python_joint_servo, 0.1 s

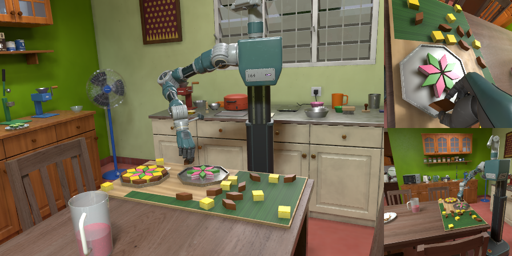R joints -41 66 4 122 53 -45 -5, 292 -301 825, -17 -12 -98, 82 54 -21, 12, tips 15 26 124, 15 62 126, 7 43 72, -10 41 64, -21 39 58. Torso joints 780. Base. Camera 1658 109 1302, -94 -27 -22, -26 96 -6
arm.servo_j([-0.721, 1.144, 0.072, 2.133, 0.924, -0.778, -0.086])
arm.gripper.move(0.012)
arm.move_thumb(0.015, 0.026, 0.124)
arm.move_index(0.015, 0.062, 0.126)
arm.move_middle(0.007, 0.043, 0.072)
arm.move_ring(-0.010, 0.041, 0.064)
arm.move_little(-0.021, 0.039, 0.058)
torso.move(0.780)
base.move(0.000, 0.000, 0.000)

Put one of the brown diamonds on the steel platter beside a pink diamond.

arm.servo_j([-0.711, 1.141, 0.061, 2.126, 0.923, -0.776, -0.089])
arm.gripper.move(0.009)
arm.move_thumb(0.015, 0.028, 0.124)
arm.move_index(0.015, 0.060, 0.125)
arm.move_middle(0.006, 0.043, 0.072)
arm.move_ring(-0.010, 0.040, 0.064)
arm.move_little(-0.021, 0.039, 0.059)
